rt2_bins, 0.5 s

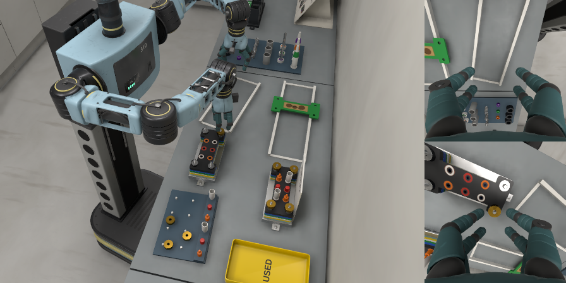R 378 95 122, 2 0 -100, -60 80 -1, 35, tips 18 -26 131, 19 26 131, -19 25 131, -19 -25 131. L 296 356 171, 0 0 -100, -96 -27 0, 67, tips 19 41 131, 19 -41 131, -19 -41 131, -19 41 131. Base. Camera 798 -768 1115, -31 58 -75, 88 47 1

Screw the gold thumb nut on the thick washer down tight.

0 135 121 130 129 127 54 174 128 128 128 128 128 128 128 128 128 128 128 128 128 128 128 128 128 128 101 128 128 128 128 128 128 128 128 128 128 128 128 128 128 128
